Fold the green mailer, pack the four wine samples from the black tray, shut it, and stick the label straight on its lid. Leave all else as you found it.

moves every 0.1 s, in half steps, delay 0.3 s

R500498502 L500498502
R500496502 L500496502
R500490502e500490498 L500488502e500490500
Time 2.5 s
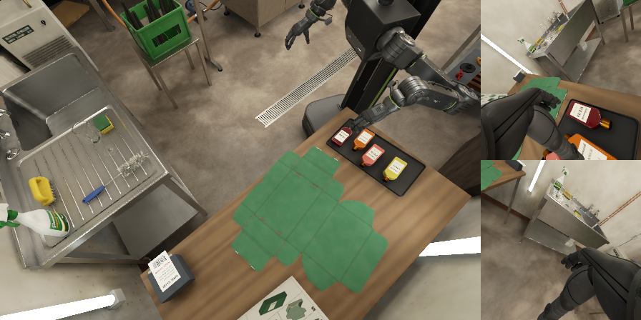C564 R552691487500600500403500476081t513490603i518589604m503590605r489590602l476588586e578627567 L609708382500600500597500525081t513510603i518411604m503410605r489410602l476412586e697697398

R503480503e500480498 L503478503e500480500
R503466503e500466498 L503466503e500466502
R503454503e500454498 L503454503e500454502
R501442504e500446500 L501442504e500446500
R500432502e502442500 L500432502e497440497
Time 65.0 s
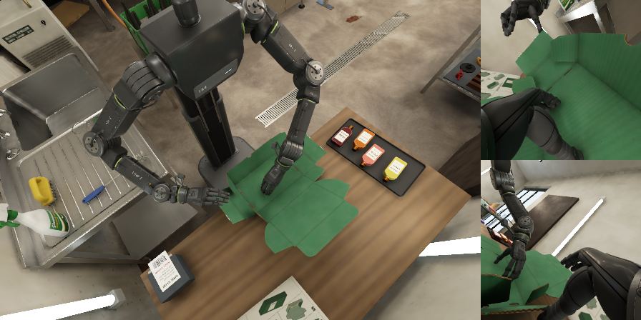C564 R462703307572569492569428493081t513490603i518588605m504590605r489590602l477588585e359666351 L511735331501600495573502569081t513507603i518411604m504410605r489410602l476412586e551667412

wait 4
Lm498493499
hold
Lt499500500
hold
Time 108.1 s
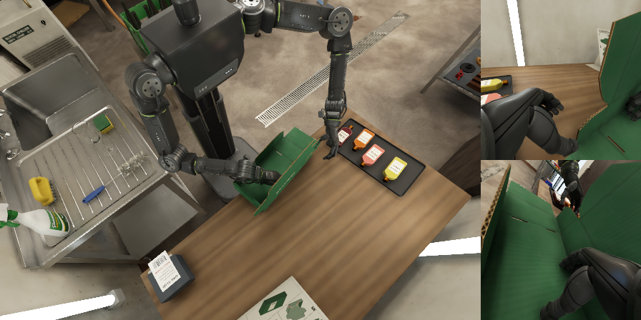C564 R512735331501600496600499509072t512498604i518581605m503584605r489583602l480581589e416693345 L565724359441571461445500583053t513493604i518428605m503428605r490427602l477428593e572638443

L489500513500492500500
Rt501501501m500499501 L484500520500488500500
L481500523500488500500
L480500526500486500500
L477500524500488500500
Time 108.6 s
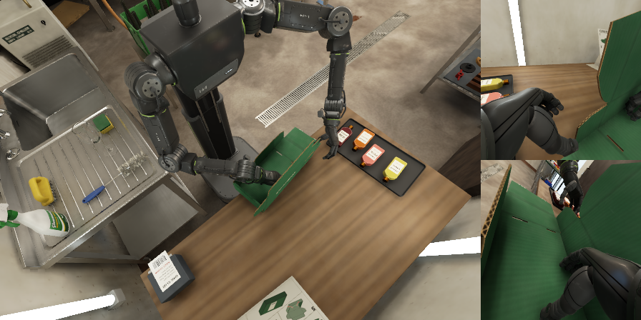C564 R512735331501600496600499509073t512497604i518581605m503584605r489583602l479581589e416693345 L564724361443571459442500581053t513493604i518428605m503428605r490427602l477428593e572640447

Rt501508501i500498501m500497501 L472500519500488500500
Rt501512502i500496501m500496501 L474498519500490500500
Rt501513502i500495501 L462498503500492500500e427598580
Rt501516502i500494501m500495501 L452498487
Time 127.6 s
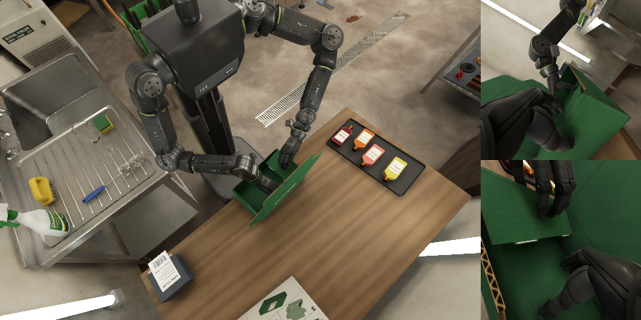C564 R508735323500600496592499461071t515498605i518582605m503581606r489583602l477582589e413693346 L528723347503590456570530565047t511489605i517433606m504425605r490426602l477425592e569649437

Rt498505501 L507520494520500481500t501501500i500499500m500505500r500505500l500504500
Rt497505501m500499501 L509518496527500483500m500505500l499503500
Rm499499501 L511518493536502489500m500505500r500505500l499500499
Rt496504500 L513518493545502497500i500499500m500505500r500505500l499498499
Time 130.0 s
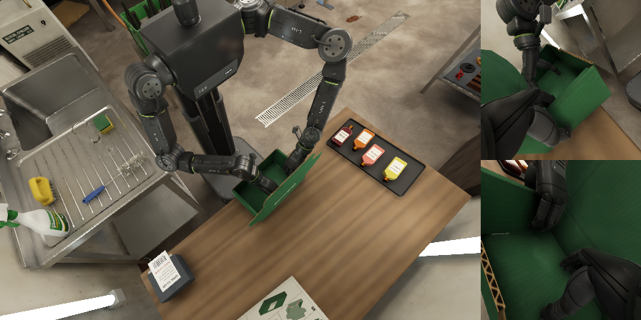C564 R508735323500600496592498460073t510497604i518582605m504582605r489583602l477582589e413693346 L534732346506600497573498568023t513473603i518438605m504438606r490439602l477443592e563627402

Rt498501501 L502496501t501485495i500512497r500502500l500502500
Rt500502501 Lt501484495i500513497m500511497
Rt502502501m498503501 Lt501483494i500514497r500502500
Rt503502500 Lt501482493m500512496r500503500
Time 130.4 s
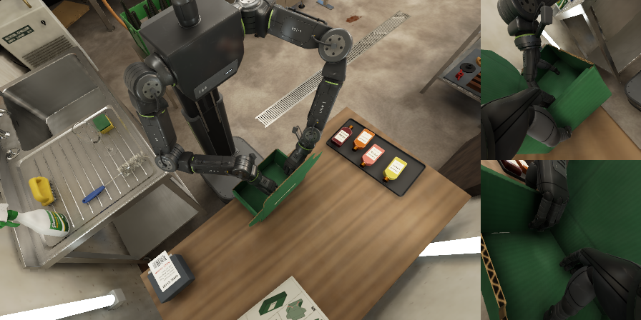C564 R508735323500600496592498461073t506496604i518582605m504582605r489583602l477582589e413693346 L534731346506600497573498568021t514473603i518439605m504439606r490439602l477444592e563627402

Rt504501500 Lt501482492i499514496
Rt505502501 L502496500t502479491i499515496m500513496r500503499l500502500
Rt506502501
Rt507502501 Lt502479490i500514496r500503500
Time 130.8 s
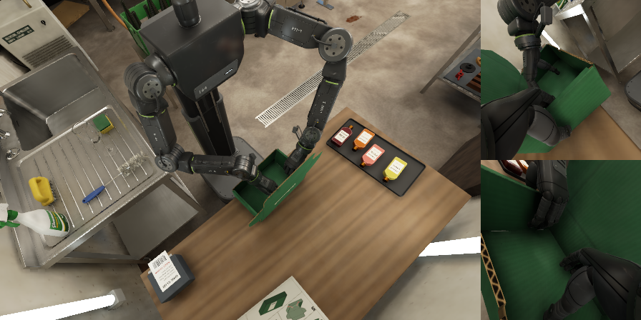C564 R508735323500600496592498461073t507496604i518582605m504582605r489583602l477582589e413693346 L534732346506600497573497568017t513471603i517442605m504442605r490442602l477445592e563627403

Rt508502501m497504501 Lt502477489i500514496m500511496r500502500l500502500
Rt509502501 Lt502476488i500514495m500511496r500502500
Rt510502501 Lt502475488r500503499
Rt511502501 Lt503474487i499512496m501509497l500502500
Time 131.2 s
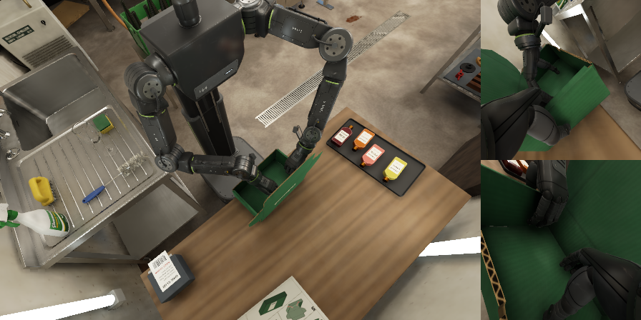C564 R508735323500600495592498461073t507496604i518582605m504582605r489583602l477582589e413693346 L535732346506600497573497568009t513469602i518447604m503447605r490445602l477447592e563627403

Rt513503501 Lt503474486i499511496m501508497r500503500
Lt503473485i499512496m501509497
Rt514503501m498505501 Ll500502500
Rt513503501 L493496498t504472484i500512495m500510496r500502500
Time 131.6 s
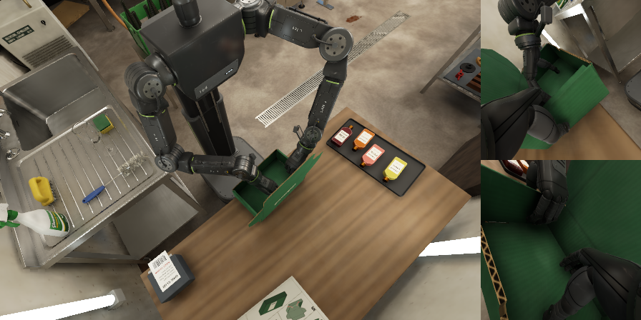C564 R508735323500600495592498462074t509496604i518582605m503582605r489583602l477582589e413693346 L535732346506600497573497568004t513467602i517450604m504450604r490448601l477449592e563627403

Rt511504501
L491496498m500509496r500502499l500502500
Rt507505501
Rt504505501m500503501
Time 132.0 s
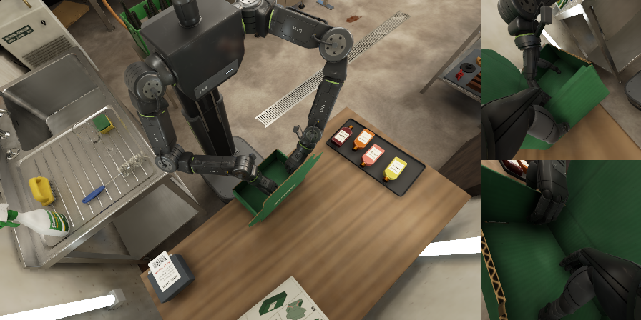C564 R508735323500600496592498461075t516495604i518582605m502583605r489583602l477582589e413693346 L535731346506600497573497568004t513467603i517451604m503451605r490449601l477450592e563627403

Rt502505501
Rt501506501
Rt500506501 Li500511496r500501500l501502499
Rt499507501
Rt498507501m501503501
Rt497507501
Rt496507501 L493496498498500500500t503473485i500510496m501508496l500501500
Rt496508501m501502500 L494498499490500492500t503477489i500507497m501507497
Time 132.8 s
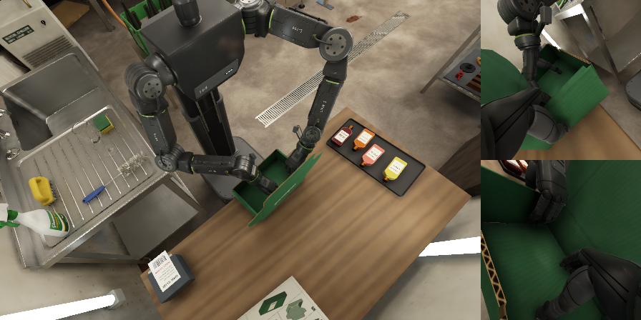C564 R508735323500600496592498461075t517495604i518582605m502583605r489583602l477582589e413693346 L535731346507600497573497568004t513467603i517451604m503451605r489450601l477451592e563627403

R496522501t495508501m502502500 L492498500477500483500t502479490i499506498m500506497
Rt494508501 L492500502467500473500t502481492i499505499m500505498
Rt493509501 L493502504459500469500t502482492i500504499r500500501
Rt492509501 L494504501457500467500t502483493
L494506501456500465500i500503499e515566570
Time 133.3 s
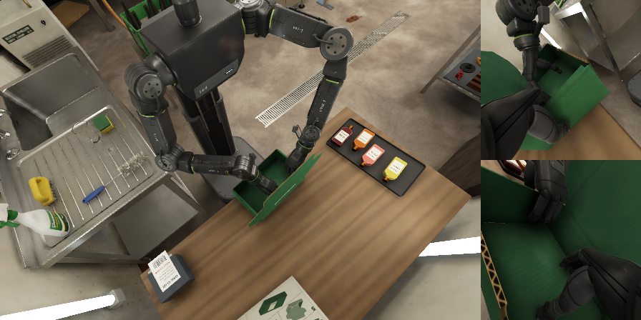C564 R508735323500600496592499460075t517495604i518582605m502583605r489583602l477582589e413693346 L535731346513598488573499568005t513468603i517451604m503451605r489450601l476451592e565629407

Rt492509501m502500501 L496506501461500466500r500502499
Rt491510501 L496508499465500467500m500505498l501502499
Rt490510501 L497510497472500472500
Rm502499502 L499514496479500474500e494546524
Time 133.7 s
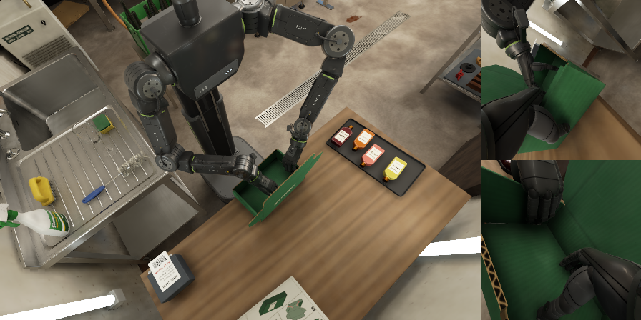C564 R508735323500600496592499460076t516495604i518582605m503584605r489583602l477582589e413693346 L535732347529590467573501568005t513468603i518450605m504450605r489449602l476450592e568637417

Rt489510501m502498502 L499518496485500473500t501485494r500501500l501501500e490546517
Rm502497501 L499524496487502472500t499485494i500503499m500504498e488550517
Rt491509500 L499526496488502474500t500484494i500506498e488550517
Rm502496501 L501528498487502479500m500504498r500501500l499501500e486554520
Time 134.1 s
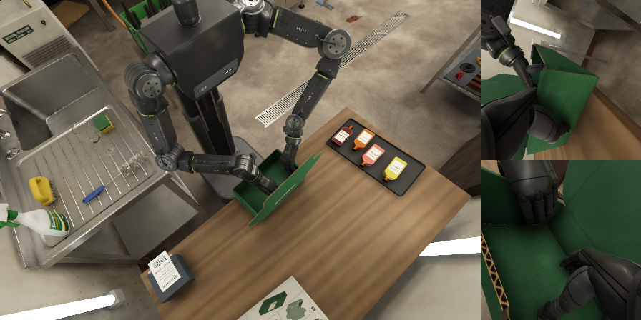C564 R508735323500600496591498460074t514497605i518582605m503585606r489583602l477582589e413693346 L535732346541581457573499568005t515468603i518451604m503451605r489450601l477451591e568643420

Rt495507500m502495501 L503528497e489546521
Rt497505500 L503528497489504488500r500501500e491542521
Rt500504500m501494500 L506528499l500501500
Rt502503500m501493500 Lr500501500
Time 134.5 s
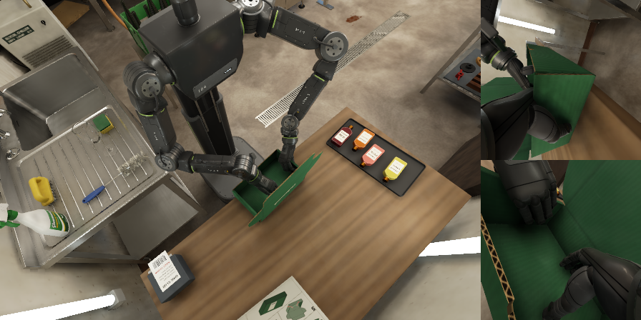C564 R508735323500600496592498460072t507499605i518582605m504585606r489583602l477582589e413693346 L534732346548576456572494569005t515470604i518452604m503452604r489451602l477452592e567645421

Rt504502501
Rt506502502m500493501 Lr500501500
Rt507502502m500493501
Rt508501501m499493501 Lr500501500
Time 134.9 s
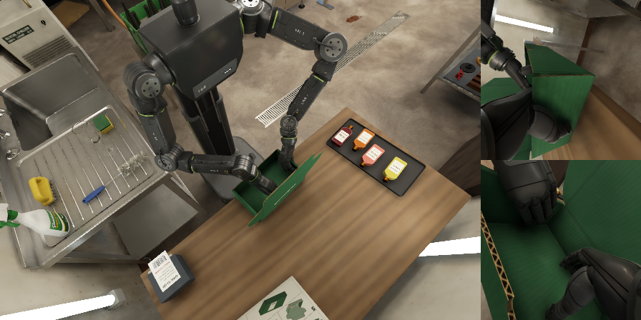C564 R508735323500600496592498460072t505499604i518582605m505585605r489583602l477582589e413693346 L534732346549576457572493569005t515470604i518453604m503453604r489452602l477453592e567645421

R498518500t509498501i500502500m499496501r500503500l500503499 L506526499t500481492i499505498r500502500
R499484502499500496500t511493499i500506499m499502501r500507500l499506497 L504522499490504494500t502472486i499510496m501506498r501503499
R497438503498504490500t512492499i500506499m499503501 L502518500495502495500t502471485i499510495m501506497r501503499
R489392505496506484500t509493498m498504501r500504500 L500512500497502497500t502470485i500512495m500507497r501504499l500501500
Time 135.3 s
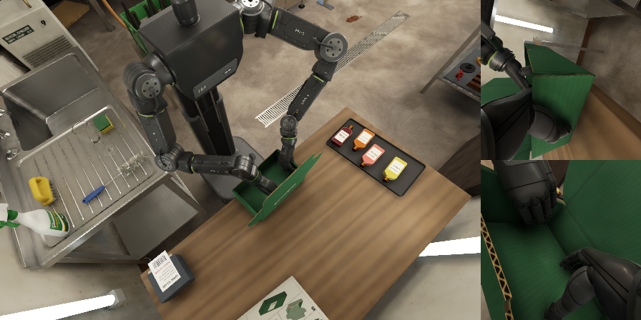C564 R508735323500600496592498461072t506499605i518583606m505583605r489583602l477582589e413693346 L534732346549576457572493569005t515470604i518453604m503453604r489453602l477453592e567645421

R475362506496506483500t502496499m499504500 L500504498498502499500r500503499
R450362504494506483500t496498499m500504499 L508502475498504499500
R425372496494506483500t495499500 L522504445498508499500r500504499l500501500
R405398472494506483500 L533504418497510497500
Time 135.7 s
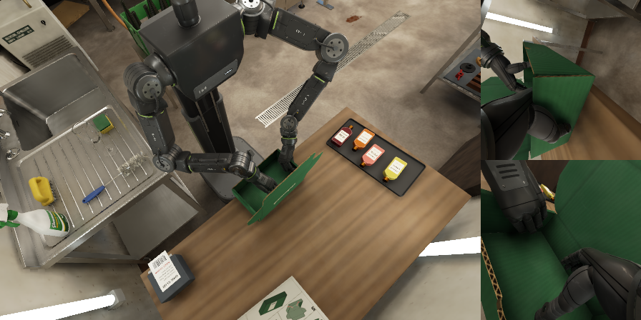C564 R507723323506600494591492459081t518491603i518589604m503587606r489590602l476588586e410693346 L534732346548577458572492569004t514469604i518453604m503453604r490453602l477453592e567645420

R392426444494506483500 L539504406498510499500
R384450423494506483500t499500500 L535504415498510499500
R381462410494506485500 L529504433
R380468406494506485500 L519504458
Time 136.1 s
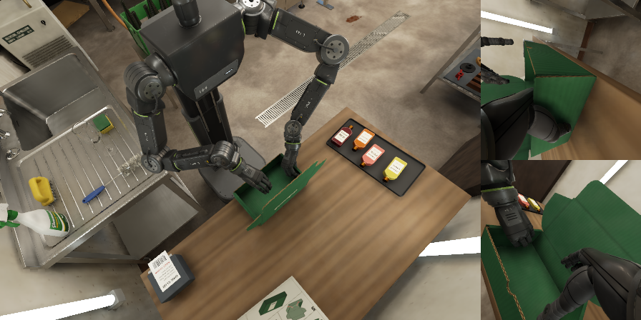C564 R494705320515598490588482456081t513490603i518589604m504590605r489590602l476588586e396689343 L538732336547577456575492566004t514469604i519453604m503453604r489453602l477454592e566643414

R382468403494508485500 Lm501508497r501505498
R384470405492508485500
R389470408492508485500
R417476432493504489500
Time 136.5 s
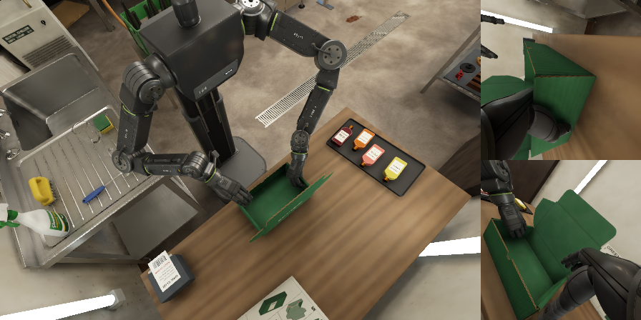C564 R473699304524596486584472453081t513489603i518589604m504590605r489590602l476588586e374676341 L542732327545577455577492563004t514469604i519453604m503453605r489453602l477454592e564643409

R451484459
hold
hold
hold
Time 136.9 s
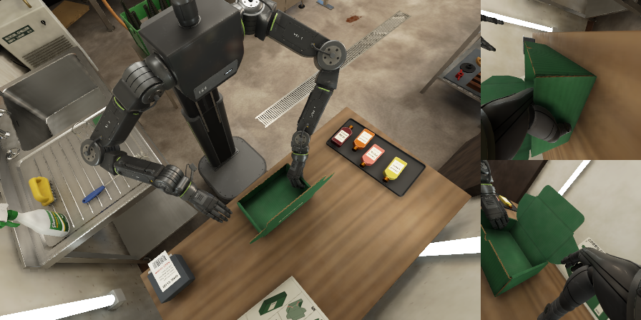C564 R461695293529594483581466452081t513489603i518589604m504590605r489590602l476588586e361661341 L542732327545577455577492563004t514469604i519453604m503453605r490453602l477454592e563643409

hold
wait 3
R499500504
hold
hold
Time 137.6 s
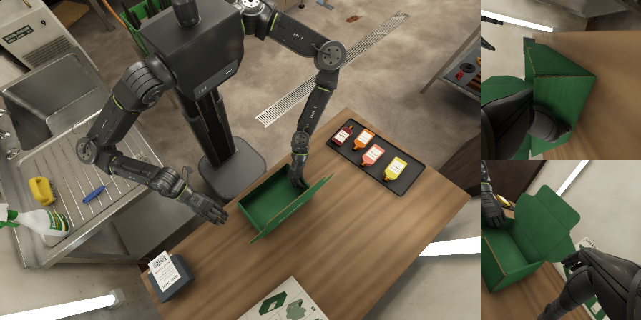C564 R461695293529594482581466452081t513489603i518589604m504590605r489590602l476588586e360661341 L542732327545577455577492563004t514469604i519453604m503453605r490453602l477454592e563643409

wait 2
B502502500
B512507500
B525516500
B537523501
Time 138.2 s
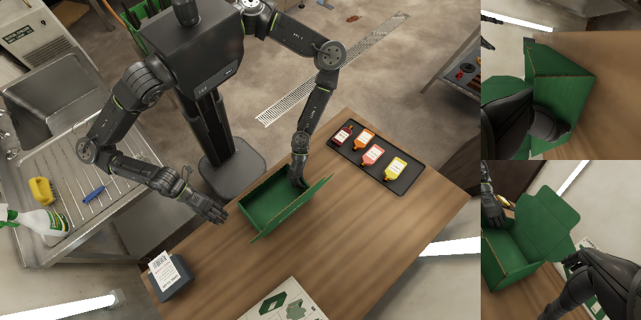C564 R460695293529594482581466452081t513489603i518589604m504590605r489590602l476588586e360661341 L542732327545577455577492563004t514469604i519453604m503453605r490453602l477454592e564643409

B541526501
L510506500 B538523501
B526516500
Lt501472485i498513494m501509495 B512507500
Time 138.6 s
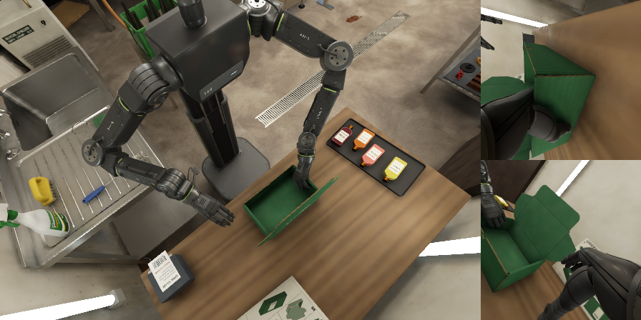C564 R475695289529594482581466452081t513489603i518589604m504590605r489590602l476588586e375661336 L556732323545577455577492564004t515469604i519452604m503453605r490453602l477454592e578644405

Lt502472484m500508496
hold
hold
hold
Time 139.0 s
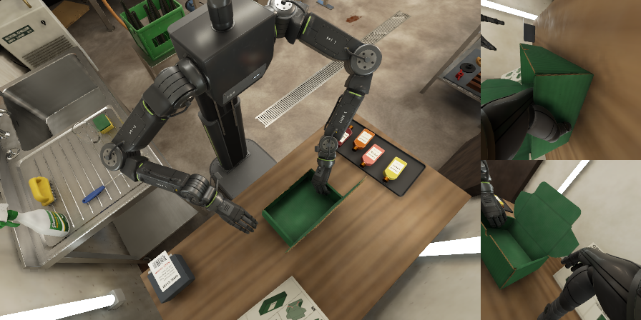C564 R484695286529594482581466452081t513489603i518589604m504590605r489590602l476588586e382661334 L565732320546577455577492564004t515469604i518452604m504453605r490454602l477454592e586643403

Lt502471485i499511495m501507497
hold
hold
L500498502500500500500t502472486
